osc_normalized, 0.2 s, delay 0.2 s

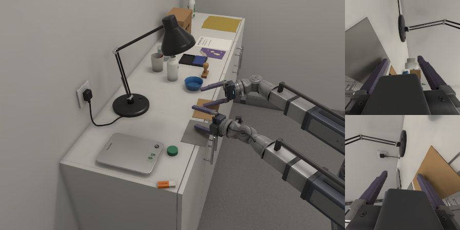R 689 -393 912, 87 46 -20, -17 -9 -98, 80. L 689 -245 912, 89 -42 -20, 18 -9 98, 80. Camera 478 756 1725, 24 -75 -62, -95 -30 0

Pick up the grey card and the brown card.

[-0.212, -0.003, -0.003, 0.000, 0.000, 0.000, -1.00, -0.217, 0.008, -0.008, -0.015, 0.011, 0.002, -1.00]
